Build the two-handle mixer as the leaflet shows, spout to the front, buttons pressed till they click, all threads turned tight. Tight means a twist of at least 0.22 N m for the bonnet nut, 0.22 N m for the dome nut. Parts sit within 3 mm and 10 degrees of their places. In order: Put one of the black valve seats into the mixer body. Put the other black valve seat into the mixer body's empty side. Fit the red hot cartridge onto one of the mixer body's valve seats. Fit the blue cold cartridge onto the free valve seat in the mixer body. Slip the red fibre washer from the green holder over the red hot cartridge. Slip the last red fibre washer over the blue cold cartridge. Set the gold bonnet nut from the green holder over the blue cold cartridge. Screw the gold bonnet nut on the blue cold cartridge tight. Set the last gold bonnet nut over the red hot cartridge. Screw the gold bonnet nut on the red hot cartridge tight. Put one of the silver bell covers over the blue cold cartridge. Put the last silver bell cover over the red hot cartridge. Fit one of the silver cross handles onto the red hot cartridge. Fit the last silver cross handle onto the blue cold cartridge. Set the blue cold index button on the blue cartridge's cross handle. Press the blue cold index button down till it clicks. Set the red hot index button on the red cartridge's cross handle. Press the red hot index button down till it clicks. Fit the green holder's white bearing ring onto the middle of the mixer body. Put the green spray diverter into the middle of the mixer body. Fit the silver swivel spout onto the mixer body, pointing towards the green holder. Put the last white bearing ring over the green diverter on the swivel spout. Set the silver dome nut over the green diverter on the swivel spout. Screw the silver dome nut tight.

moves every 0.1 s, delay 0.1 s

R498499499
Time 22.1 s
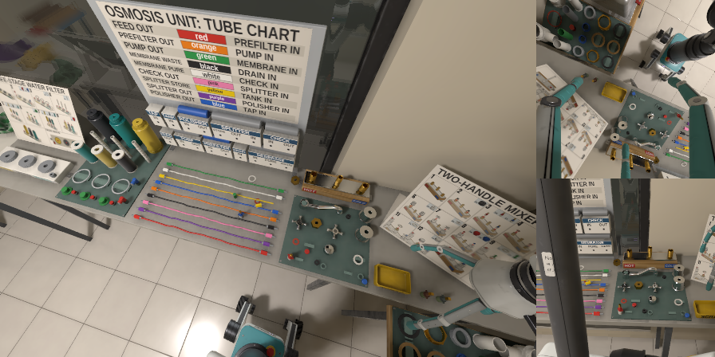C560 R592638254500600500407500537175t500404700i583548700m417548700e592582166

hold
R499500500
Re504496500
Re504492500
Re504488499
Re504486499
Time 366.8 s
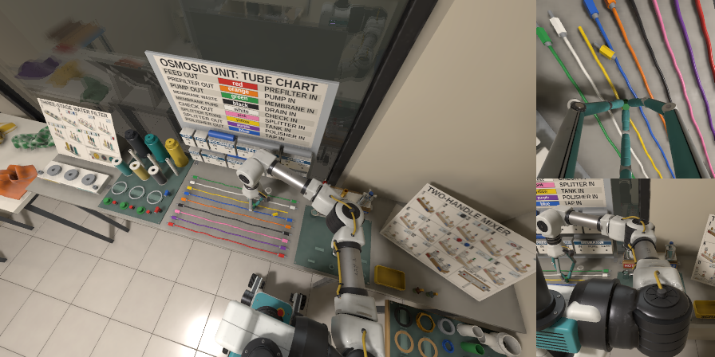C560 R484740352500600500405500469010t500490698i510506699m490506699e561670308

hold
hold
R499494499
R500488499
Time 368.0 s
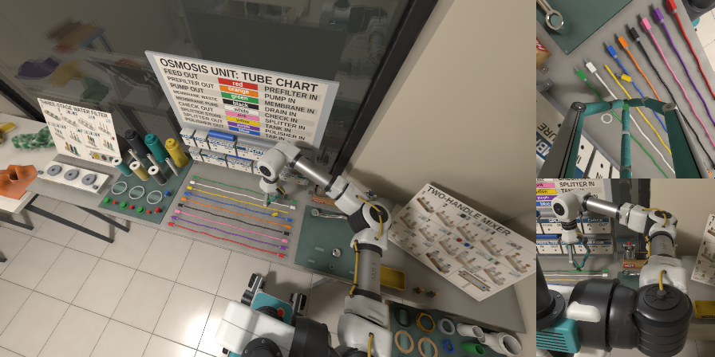C560 R507724351498600500401498489010t500490699i510506699m490506699e585663302

R570481499499513501500
R570483501500513501500
R570484504500513501500
R570485506499513500500
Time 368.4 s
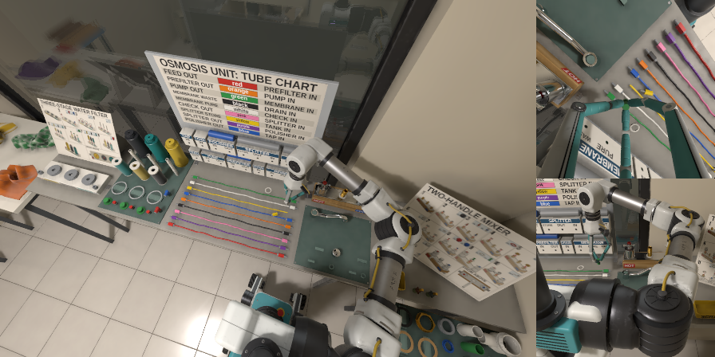C560 R533717351496600500400496506010t500490699i510506699m490506699e601661293

R570486509499513500500
R570487511499513500500
R570489512500514500500
R569490513500514501500
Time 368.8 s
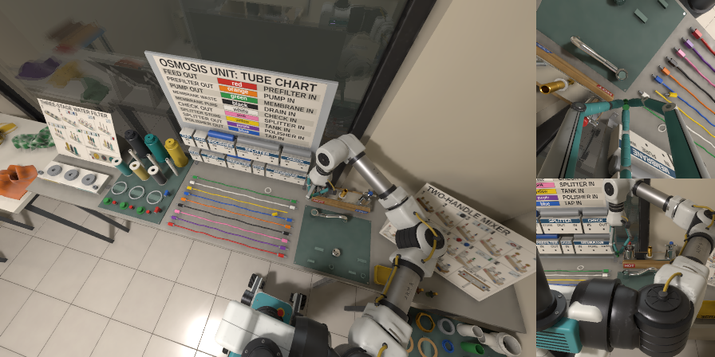C560 R556713354495600500402495521010t500490699i510506699m490506699e611659284

R569491515500514501500
R568492516500514501500
R563495515500513500500
R554499512500513500500
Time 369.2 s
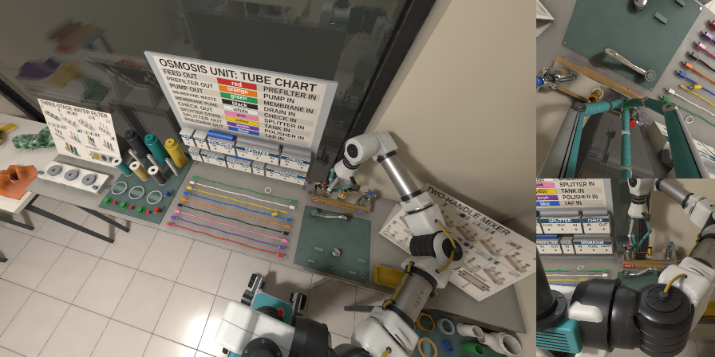C560 R575711358493600500406493534010t500490699i510506699m490506699e617658278

R537505507500510500500
R521508504500507500500
R508507501
hold
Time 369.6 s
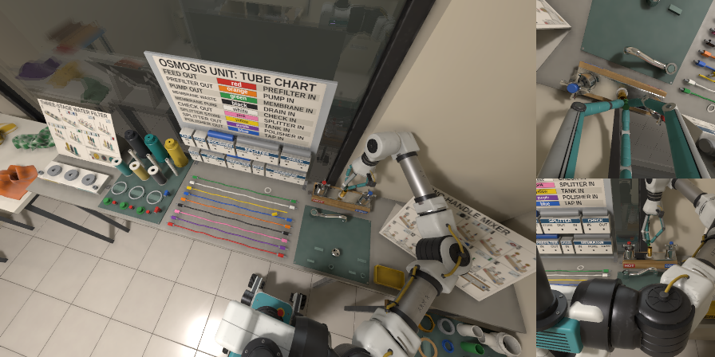C560 R587713361492600501411493544010t500490699i510506699m490506699e618658277

hold
R498499499
hold
hold
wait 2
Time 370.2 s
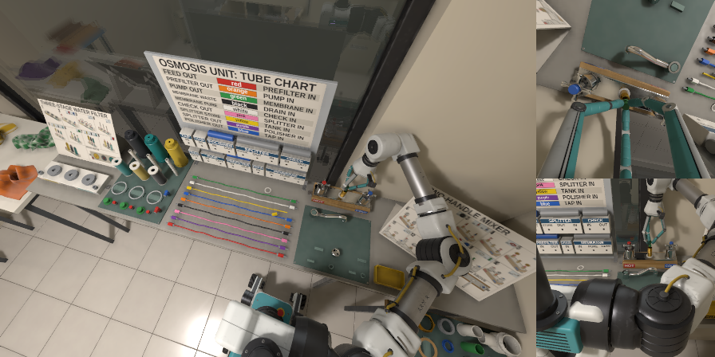C560 R588713361493600501411493545010t500490699i510506699m490506699e618659277

R497498500
hold
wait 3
R499500498
R499502498501501500500
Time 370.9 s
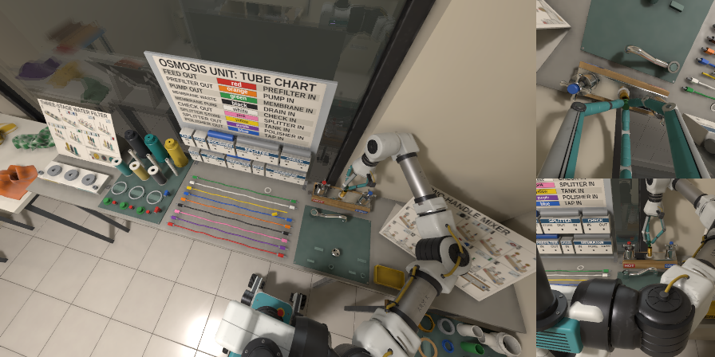C560 R587713361493600501411493545010t500490699i510506699m490506699e618658277

R499504497
R499504498t500506498i489494495
R499504499
R499503499
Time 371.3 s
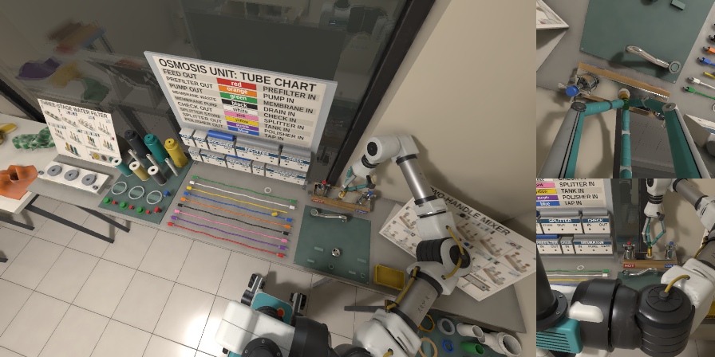C560 R588715361493600502411493546009t500489699i509505699m490506699e619660276

R499504499
R499505499
R498506499
R498506500
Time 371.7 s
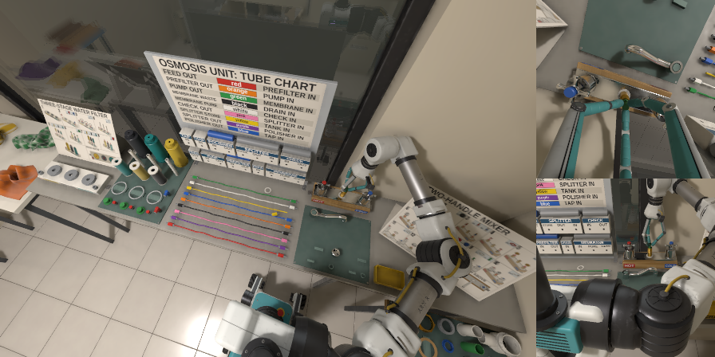C560 R588717361493600502411493546009t500489699i509505699m490506699e619660276

R498506499
R498507499
R499506499
R499505499i490495497
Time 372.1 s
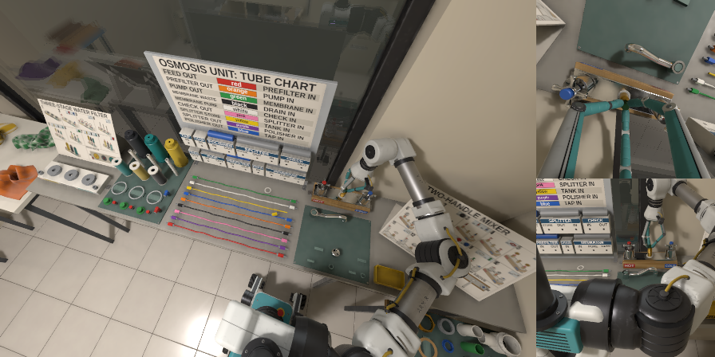C560 R587719361493600502411493546010t500489699i509505699m490506699e619662275

hold
R499502499
R499499499
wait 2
Rt500506499i490493496m511494496
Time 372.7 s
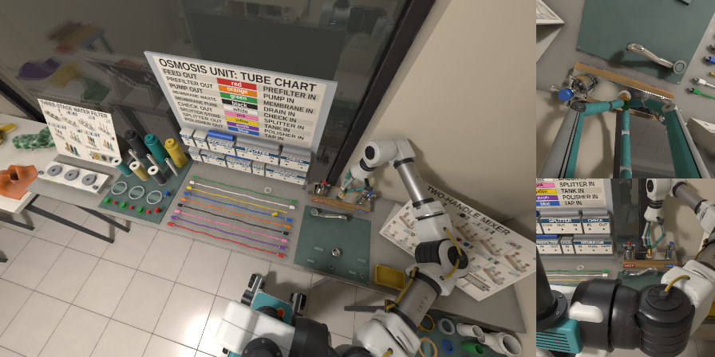C560 R588720361493600502411493546010t500490699i509506699m489506699e619662275

hold
hold
R498499499t500503499i495497498m506497498
Rt500500499i499500500m501500500
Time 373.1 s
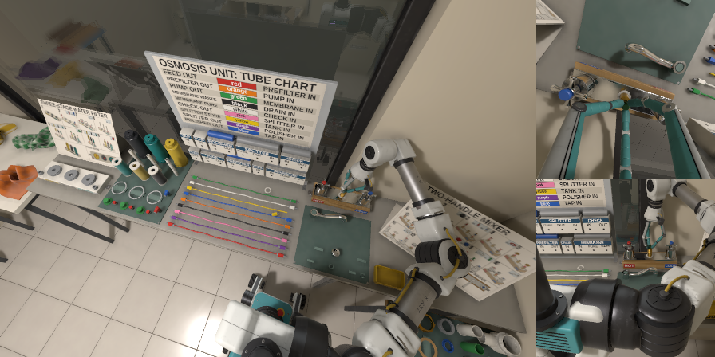C560 R588720361493600502411493546010t500489699i510506699m489506699e619662275

Rt500499500i501501500m499500500
Rt500499500i501501500m498501500
Rt500498500i502501500m498501500
Rt500497500i502501500m498502500
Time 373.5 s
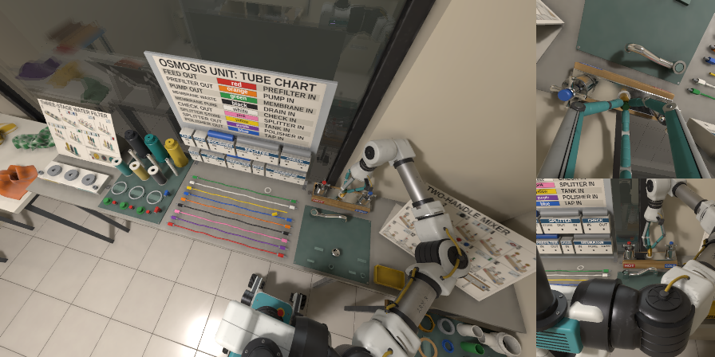C560 R587720361493600502411493546014t500488699i511507700m487507699e619662275

Rt500496500i503502500m498501500
hold
Rt500498500i502501500
hold
hold
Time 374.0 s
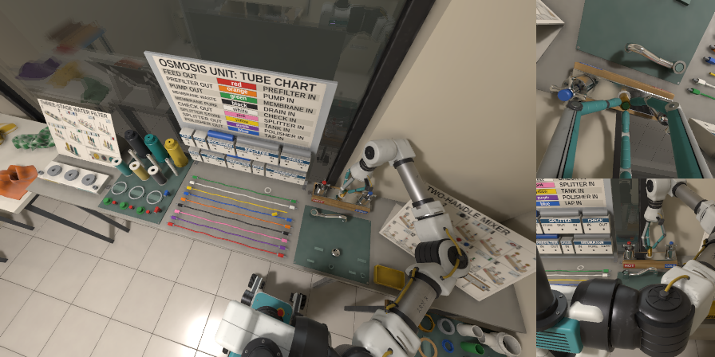C560 R587720361493600502411493546021t500483699i515509700m485509700e619662275

Rm500501500
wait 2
R498493499501498499500
R498488499501496499500
R495486497501493499500
R492489496500489499500
R487493493500484499500
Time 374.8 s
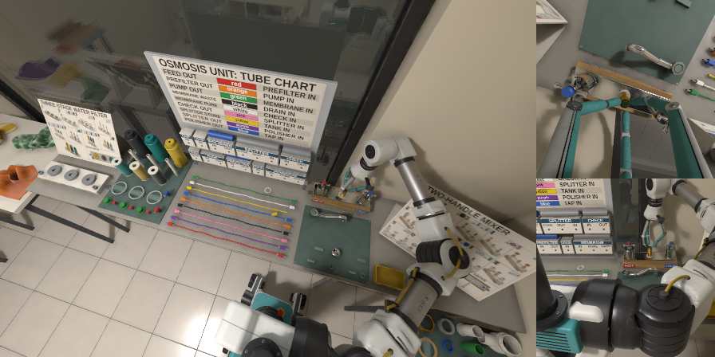C560 R587717360493600502409493541021t500483699i515509700m485509700e619660275

R482495491500479499500
R478496488500476499500
R476498487500475499500
R474500486501475499500
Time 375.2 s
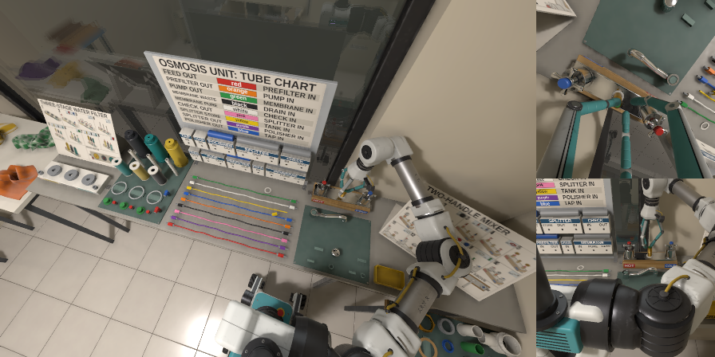C560 R582715358494600501402494519021t500483699i515509700m485509700e619660276

R474502486501475499500
R473503485501475498500
R473503485500474498500
R473504485500474498500
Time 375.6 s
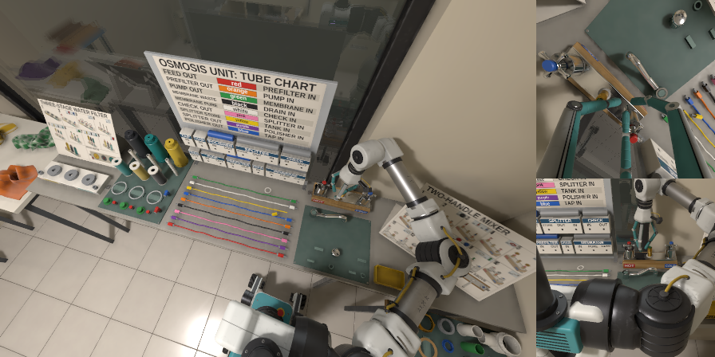C560 R573716353496600501401496488021t500483699i515509700m485509700e618661276

R473505485500474499500
R473506485500475499500
R473507485500475499500t500497501i503501500m497501500
R473507486500475499500t500491501i508504500m492504500
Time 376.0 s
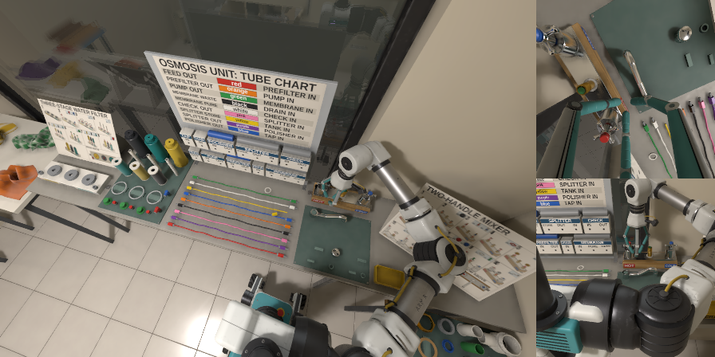C560 R564719348498600500408498460022t500483699i515509700m485509700e617662277

R473508486501474499500t500488500i510506500m490506500
R474509486501474499500
R476510487501475499500m496502500
R479511489500477499500
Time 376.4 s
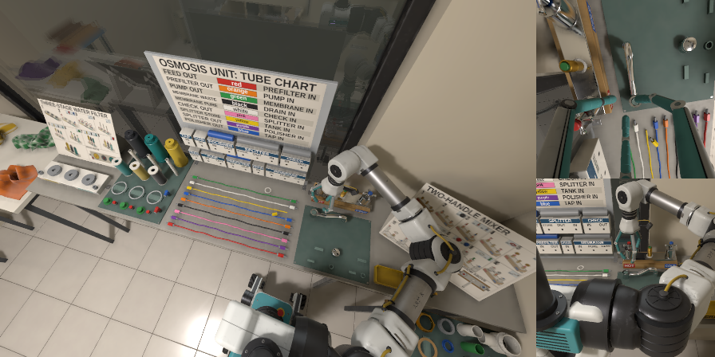C560 R557721344499600500422499438044t500471699i525514700m476515700e616663279

R483512491500479499500
R488513493500484499500
R493512496500489499500
R497508498
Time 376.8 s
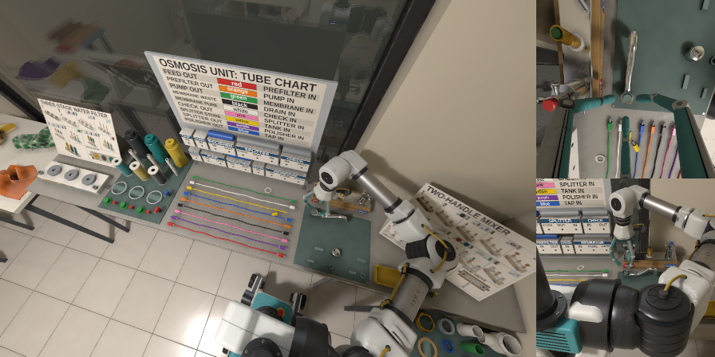C560 R552726342500600500438500421045t500471699i525515700m475514700e615665280

hold
R499501499
hold
hold
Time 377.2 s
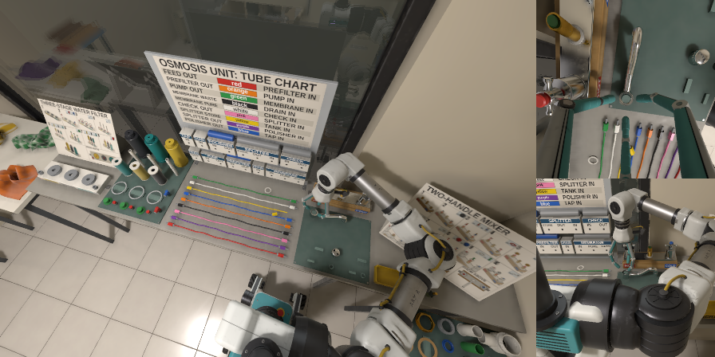C560 R552727341500600500440500420045t500471699i525515700m475514700e615666280

hold
R499507499
R499515499
R500522498
R500524499
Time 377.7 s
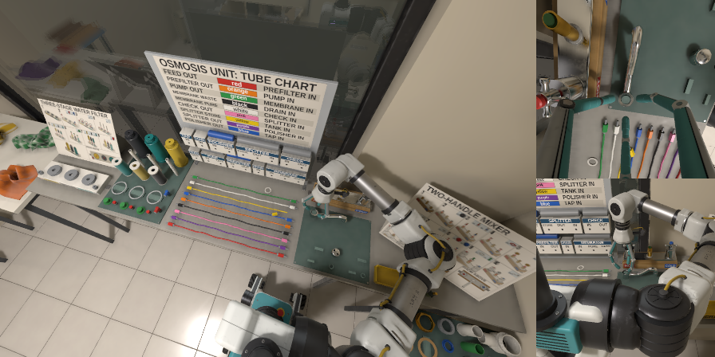C560 R552730341500600500440500420045t500471699i525515700m475514700e615668279

R500521498
R499517499
R499511499
hold
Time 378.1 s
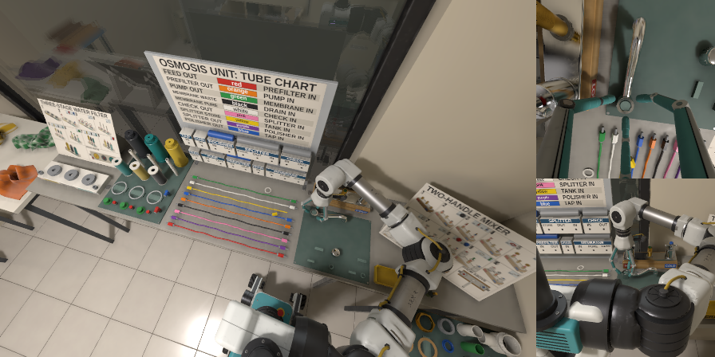C560 R553738341500600500440500420045t500471699i525515700m475514700e615671279

hold
hold
Rt500502500i497498500m503499500
Rt500504500i495497500m505497500
Rt500504500
